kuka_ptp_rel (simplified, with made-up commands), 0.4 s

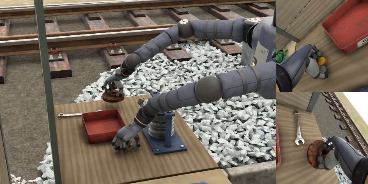R joints 85 34 -109 63 57 -57 82, 712 -318 60, 0 0 -100, 83 -56 0, 21, tips 18 24 108, 16 74 108, 6 45 62, -10 42 56, -22 42 51. L joints 84 14 -120 69 52 -51 92, 669 84 2, 0 0 -100, -98 -19 0, 26, tips 17 -18 107, 16 -75 108, 6 -43 74, -10 -40 66, -21 -39 60. Torso joints 719. Base. Camera 715 1505 929, -6 -90 -42, -100 7 -1

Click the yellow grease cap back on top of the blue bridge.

R: PTP_REL {A1 0.03, A2 0.03, A3 -0.01, A4 0.09, A5 -0.03, A6 -0.04, A7 0.06}
R: GRIP(5.7)
L: PTP_REL {A1 0.05, A2 0.17, A3 -0.01, A4 0.14, A5 0.05, A6 0.29, A7 -0.50}
L: GRIP(16.4)
L: SET_thumb({thumb_x 0.0, thumb_y -2.5, thumb_z 0.0})
L: SET_index({index_x 1.4, index_y 7.8, index_z 0.1})
